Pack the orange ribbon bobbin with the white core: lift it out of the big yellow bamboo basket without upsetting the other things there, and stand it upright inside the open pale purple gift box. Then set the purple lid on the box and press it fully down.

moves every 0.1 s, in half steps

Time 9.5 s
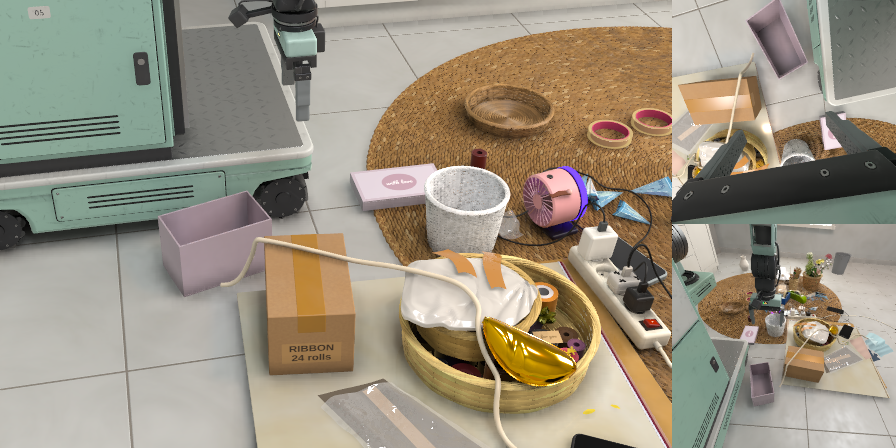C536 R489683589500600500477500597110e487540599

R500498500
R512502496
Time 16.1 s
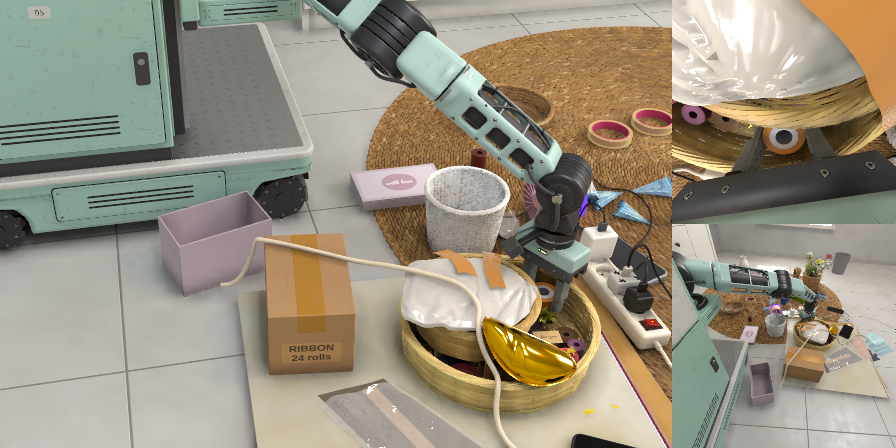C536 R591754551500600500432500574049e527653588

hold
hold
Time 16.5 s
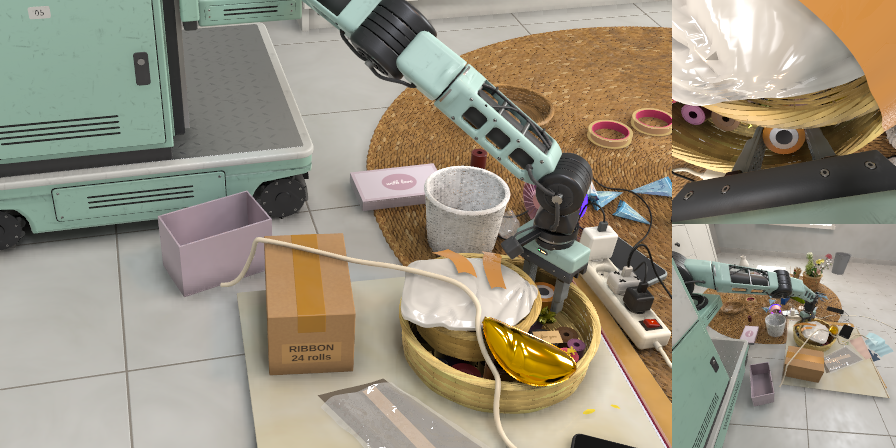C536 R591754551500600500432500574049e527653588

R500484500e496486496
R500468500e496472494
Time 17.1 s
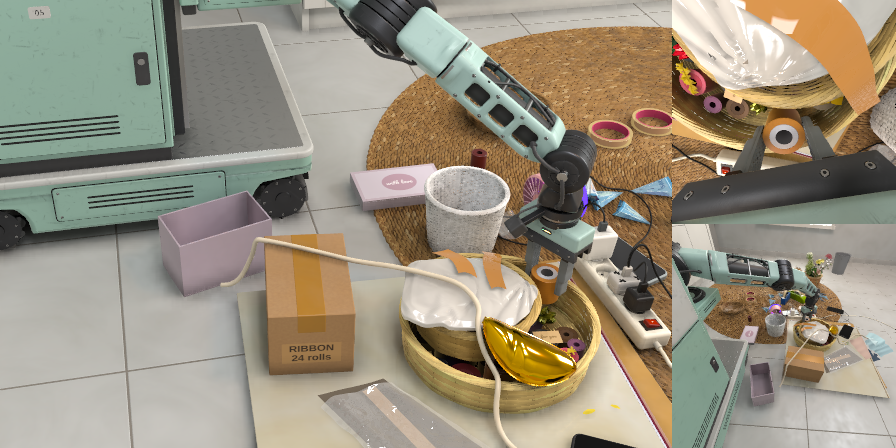C536 R591743551500600500432500574049e526643586

R500466500e498468502
R500462500e500466500
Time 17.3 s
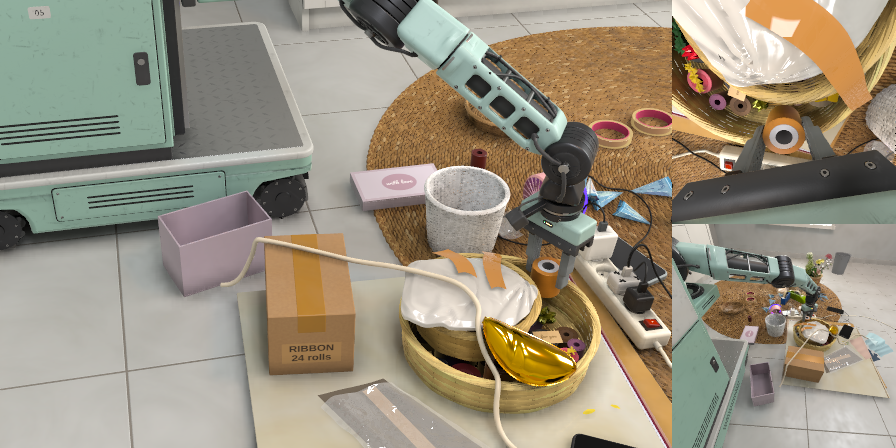C536 R591740551500600500432500574049e526640586

R498466500e500468500
R498466500e500468500
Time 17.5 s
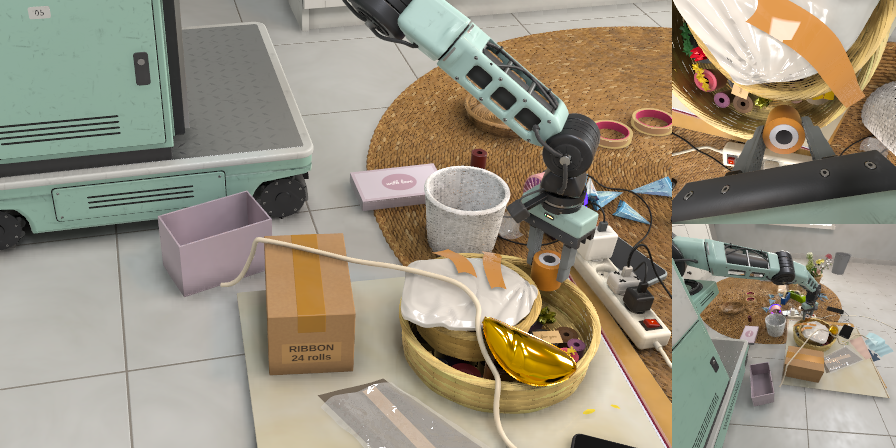C536 R591736551500600500432500574049e526636586

R500466500e498470502
R500462500e498466502
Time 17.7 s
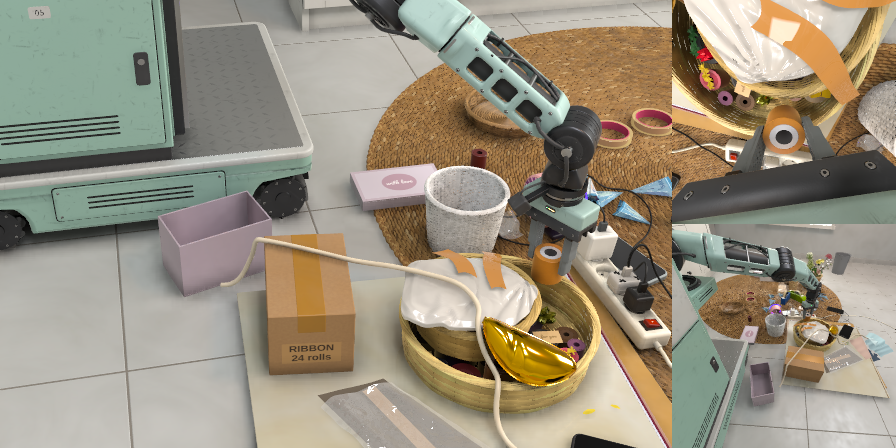C536 R591733551500600500432500574049e526633586

R500458500e498460502
R500456500e500458500
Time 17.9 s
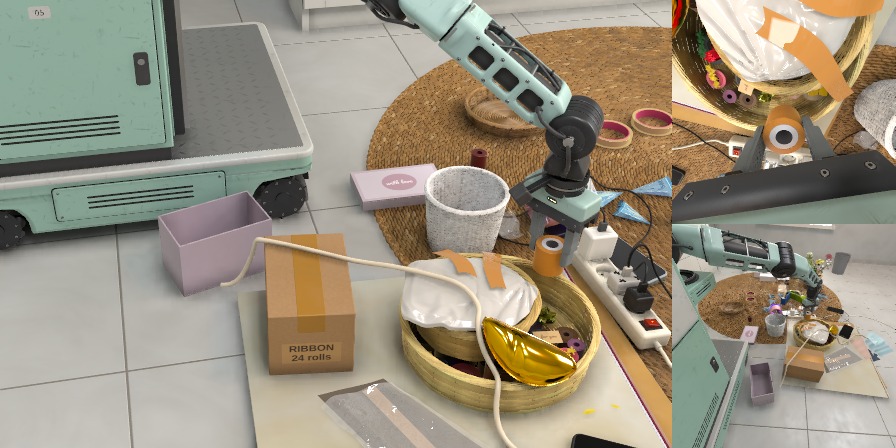C536 R591728551500600500432500574049e526629586

R500462502e500464500
R500466502e500468502
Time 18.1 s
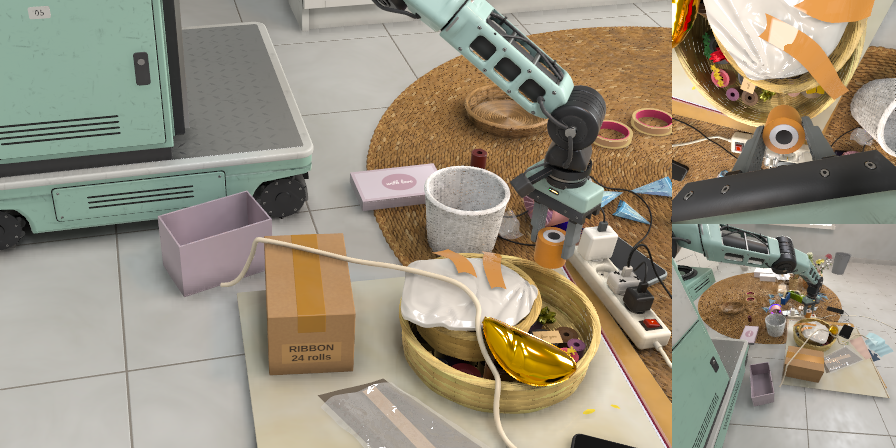C536 R591725551500600500432500574049e526625586

R500468500e500472504
R500476500e502480506
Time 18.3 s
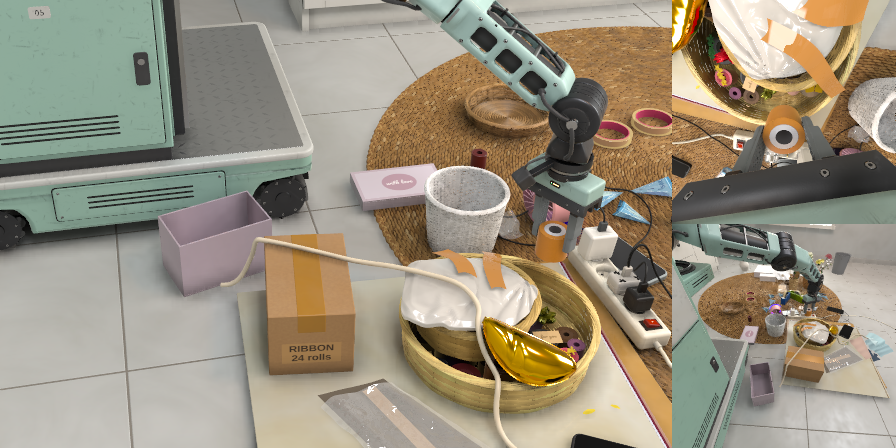C536 R591722551500600500432500574049e526622586

Re502494506
hold
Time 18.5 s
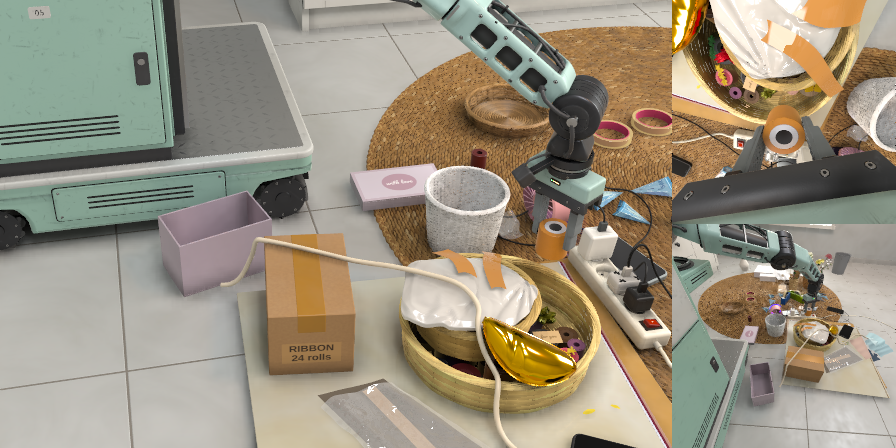C536 R591721551500600500432500574049e526621587

hold
hold
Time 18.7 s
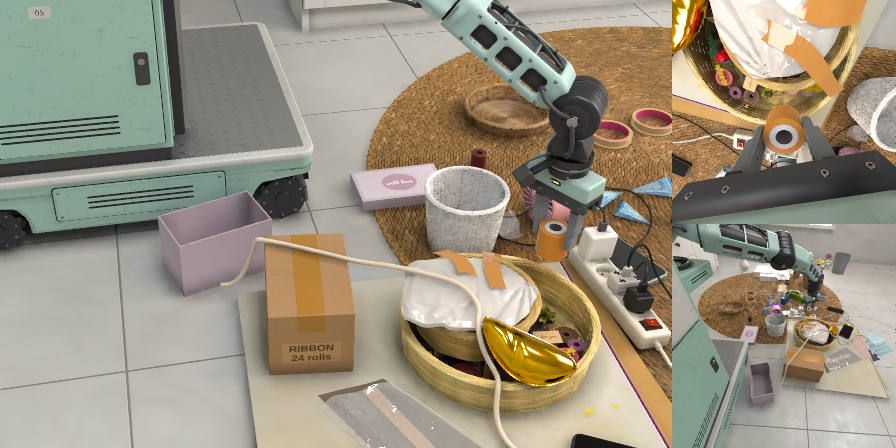C536 R592721551500600500432500574049e526621587

hold
hold
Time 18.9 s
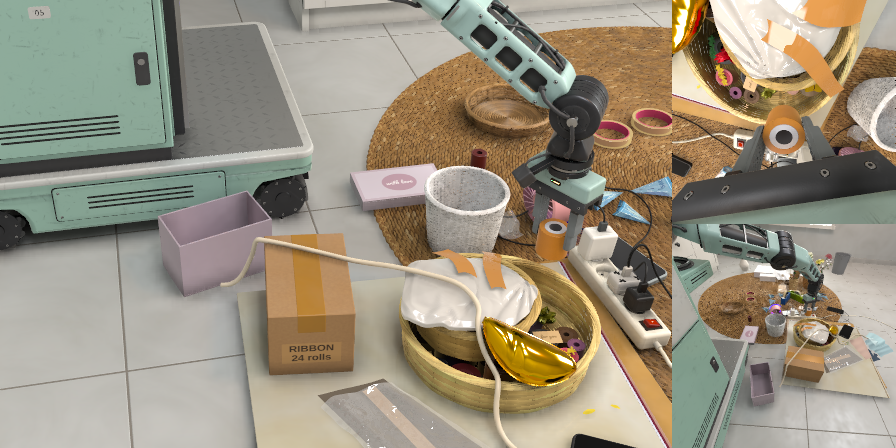C536 R591721551500600500432500574049e526621587

Re504492504
Re510486508
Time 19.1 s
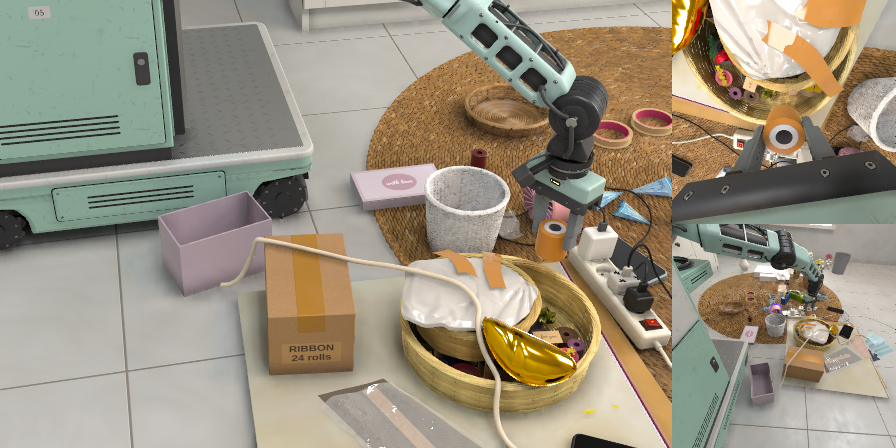C536 R591721551500600500432500574049e527621587

hold
Re512490510
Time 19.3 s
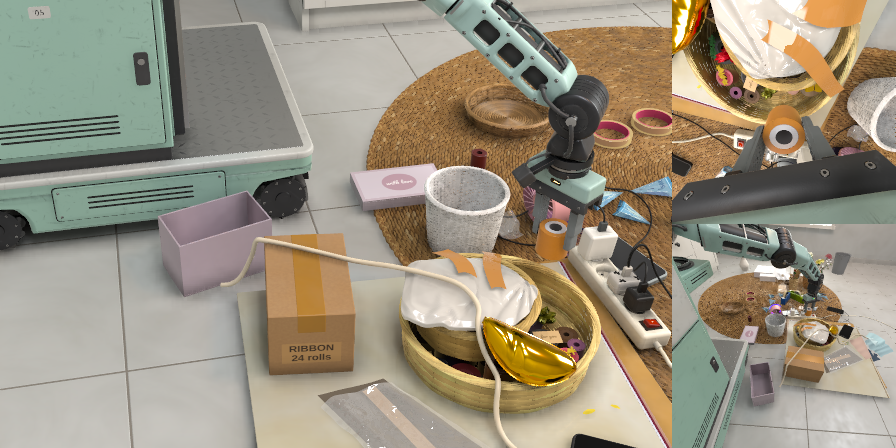C536 R591721551500600500432500574049e528619588

R498488500
R498472500500496500500
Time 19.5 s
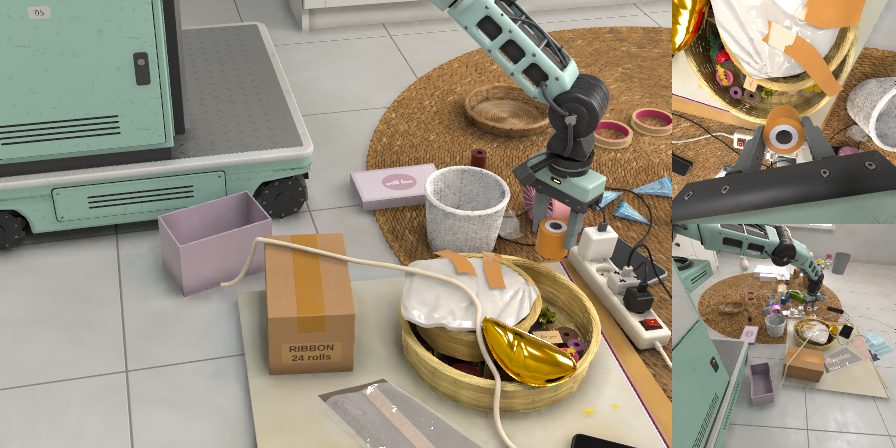C536 R591720551500600500432500573049e529618589

R486462502500494500500
R474458506500492500500
